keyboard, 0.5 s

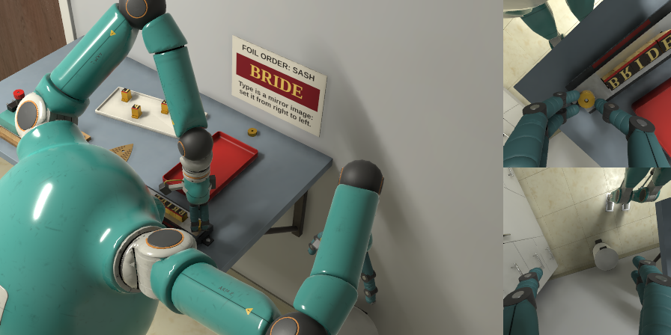R 201 987 772, 0 100 0, -61 0 79, 126, tips 0 -75 146, 12 74 147, -12 74 147. L -93 1151 1043, -1 100 0, -19 0 98, 21, tips 0 19 145, 12 -19 147, -12 -19 147. Base. Camera 1207, 2 68 73, 100 -3 0

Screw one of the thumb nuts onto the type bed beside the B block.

L> f6 q12 x21 thumb 0 -5 -1 index 0 5 -1 middle 0 4 -1
